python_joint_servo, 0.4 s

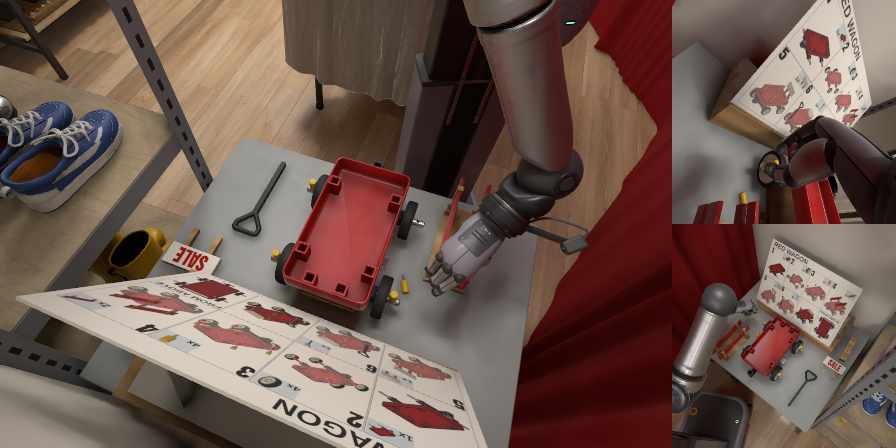R joints 128 19 21 114 72 67 -39, 492 -220 129, 5 -21 -98, 57 -79 20, 10, tips 13 23 104, 13 55 105, 5 36 63, -9 34 55. Torso joints 801. Base. Camera 693 -387 653, -51 3 -86, 7 100 0
arm.servo_j([2.242, 0.328, 0.374, 1.985, 1.257, 1.173, -0.681])
arm.gripper.move(0.010)
arm.move_thumb(0.013, 0.023, 0.104)
arm.move_index(0.013, 0.055, 0.105)
arm.move_middle(0.005, 0.036, 0.063)
arm.move_ring(-0.009, 0.034, 0.055)
torso.move(0.801)
base.move(0.000, 0.000, 0.000)

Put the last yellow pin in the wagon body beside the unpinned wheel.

arm.servo_j([2.182, 0.340, 0.417, 1.869, 1.493, 1.276, -0.581])
arm.gripper.move(0.009)
arm.move_thumb(0.013, 0.024, 0.104)
arm.move_index(0.013, 0.056, 0.105)
arm.move_middle(0.005, 0.037, 0.062)
